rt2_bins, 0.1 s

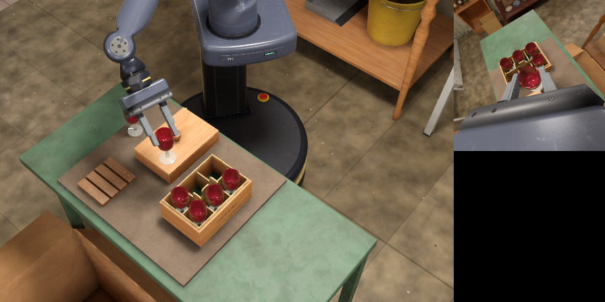R 546 -254 215, 67 30 -68, 40 -92 -1, 41. Base. Camera 1408 -242 1260, -60 9 -79, 18 98 -2

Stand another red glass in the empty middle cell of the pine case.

0 139 139 127 128 128 139 181 128 128 128
